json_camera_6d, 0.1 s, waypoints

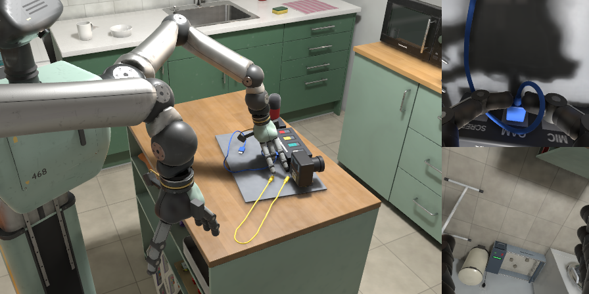R -77 189 851, 0 84 54, 65 -41 63, 126, tips 0 -75 145, 23 74 147, 0 74 147, -23 74 147. L 174 34 1540, 24 82 52, -26 -46 85, 7, tips 0 15 129, 23 -90 139, 0 -10 130, -23 -90 139. Base. Camera 900, 0 -84 -54
{"right": {"position": [-0.077, 0.189, 0.851], "rotation": [-0.756, -0.353, 0.551, 0.655, -0.410, 0.635], "gripper": 0.126, "thumb": [0.000, -0.075, 0.145], "index": [0.023, 0.074, 0.147], "middle": [0.000, 0.074, 0.147], "ring": [-0.023, 0.074, 0.147]}, "left": {"position": [0.174, 0.034, 1.540], "rotation": [-0.935, 0.341, -0.097, -0.256, -0.461, 0.849], "gripper": 0.007, "thumb": [0.000, 0.015, 0.129], "index": [0.023, -0.090, 0.139], "middle": [0.000, -0.010, 0.130], "ring": [-0.023, -0.090, 0.139]}, "base": [0.000, 0.000, 0.000]}

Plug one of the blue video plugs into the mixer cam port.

{"right": {"position": [-0.076, 0.189, 0.852], "rotation": [-0.756, -0.352, 0.552, 0.655, -0.411, 0.634], "gripper": 0.126, "thumb": [0.000, -0.075, 0.145], "index": [0.023, 0.074, 0.147], "middle": [0.000, 0.074, 0.147], "ring": [-0.023, 0.074, 0.147]}, "left": {"position": [0.174, 0.033, 1.539], "rotation": [-0.935, 0.342, -0.097, -0.257, -0.462, 0.849], "gripper": 0.041, "thumb": [0.000, 0.030, 0.130], "index": [0.023, -0.101, 0.131], "middle": [0.000, -0.028, 0.130], "ring": [-0.023, -0.102, 0.130]}, "base": [0.000, 0.000, 0.000]}
